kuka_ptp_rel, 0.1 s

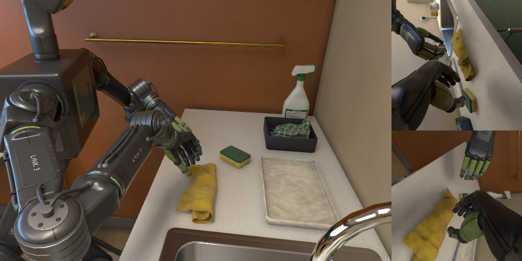R joints 63 64 -65 136 68 -56 -20, 396 -141 1013, 47 -6 -88, 12 99 0, 34, tips 15 22 124, 21 71 125, 4 71 125, -13 72 122, -27 74 109. L joints 31 34 -48 144 25 -76 -29, 387 46 1004, 75 4 -66, -5 100 0, 35, tips 15 -22 124, 21 -72 125, 4 -72 125, -13 -72 121, -28 -74 109. Torso joints 453. Base. Camera 366 -829 1483, 7 89 -46, 100 -7 0

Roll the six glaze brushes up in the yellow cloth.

R: PTP_REL {A1 -0.45, A2 -0.38, A3 0.34, A4 0.24, A5 -2.14, A6 -0.61, A7 4.25}
R: GRIP(43.2)
R: SET_thumb({thumb_x 0.1, thumb_y -6.8, thumb_z 0.1})
R: SET_index({index_x 0.0, index_y 6.9, index_z 0.0})
R: SET_middle({middle_x 0.0, middle_y 6.9, middle_z 0.0})
R: SET_ring({ring_x 0.0, ring_y 6.6, ring_z 0.3})
R: SET_little({little_x -0.3, little_y 6.5, little_z 0.4})
L: PTP_REL {A1 0.24, A2 0.50, A3 0.51, A4 -0.25, A5 0.86, A6 0.44, A7 -0.20}
L: GRIP(35.3)
